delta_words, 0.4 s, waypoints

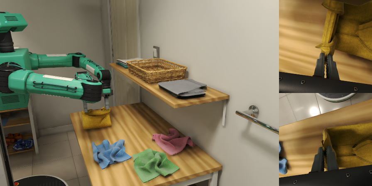R -350 552 1413, 6 98 -20, -27 21 94, 7. L -220 552 1456, 7 97 -25, -28 25 92, 5. Base. Camera 679, -1 30 95, 100 2 0

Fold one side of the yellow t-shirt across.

R left 14 up 7 away 51 tipnear 4 tipright 1 close 1 L left 15 up 5 away 52 tipnear 5 tipright 2 open 2 B500500500
